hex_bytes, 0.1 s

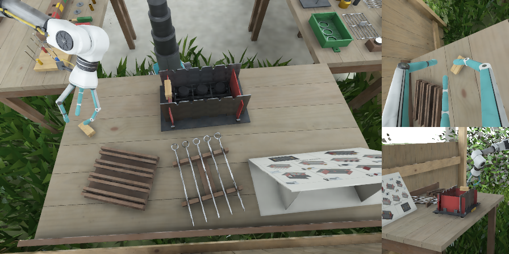R -442 595 342, -46 75 -48, 52 66 54, 50, tips 0 -31 200, 27 16 199, -27 16 200. Base. Camera 697, -4 89 45, 100 4 0

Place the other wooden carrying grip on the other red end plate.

8087FD807800800800B61800800800800800800800800800800800800
